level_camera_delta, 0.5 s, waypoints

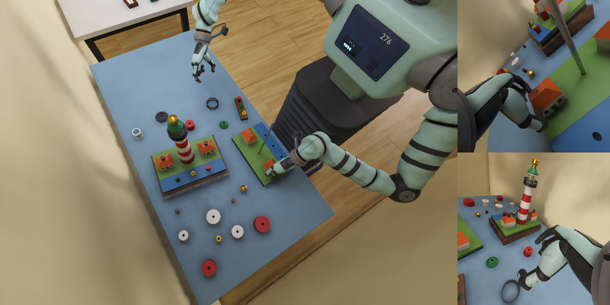R -57 617 578, 33 90 -29, -66 0 -75, 41, tips 12 3 98, 12 76 99, 5 36 62. L 217 764 247, -2 100 4, 85 0 52, 24, tips 13 -15 90, 14 -65 91, 5 -38 55. Base. Camera 819, 4 92 39, 100 -5 0

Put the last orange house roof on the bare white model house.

R501500500501500500501t500500500m500500500 L500503500500500500496t500497500i500503499m500500500 B500500500
